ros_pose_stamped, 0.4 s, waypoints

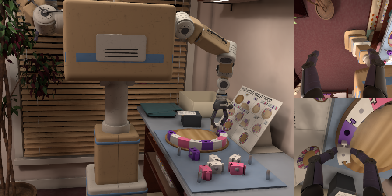R 249 -607 840, 1 1 -100, -26 96 1, 28, tips 0 -20 145, 0 24 146. L 297 279 1289, 0 0 -100, 0 -100 0, 126, tips 0 75 146, 0 -74 147. Base. Camera -1326 162 1390, 95 -21 -23, -21 -98 4
right_pose: {position: {x: 0.2491, y: -0.6069, z: 0.8398}, orientation: {x: -0.133, y: 0.991, z: 0.005, w: 0.004}}
right_gripper: {position: 0.0280}
right_thumb: {thumb_x: 0.0000, thumb_y: -0.0205, thumb_z: 0.1449}
right_index: {index_x: 0.0000, index_y: 0.0241, index_z: 0.1459}
left_pose: {position: {x: 0.2973, y: 0.2793, z: 1.2886}, orientation: {x: 1.000, y: 0.000, z: -0.001, w: 0.000}}
left_gripper: {position: 0.1261}
left_thumb: {thumb_x: 0.0000, thumb_y: 0.0746, thumb_z: 0.1460}
left_index: {index_x: 0.0000, index_y: -0.0740, index_z: 0.1466}
base: {forward: 0.0000, left: 0.0000, turn_left: 0.000}

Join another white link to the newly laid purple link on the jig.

right_pose: {position: {x: 0.2488, y: -0.6069, z: 0.8294}, orientation: {x: -0.133, y: 0.991, z: 0.005, w: 0.004}}
right_gripper: {position: 0.0131}
right_thumb: {thumb_x: 0.0000, thumb_y: 0.0109, thumb_z: 0.1278}
right_index: {index_x: 0.0000, index_y: -0.0224, index_z: 0.1182}
left_pose: {position: {x: 0.2973, y: 0.2794, z: 1.2886}, orientation: {x: 1.000, y: 0.000, z: -0.001, w: 0.001}}
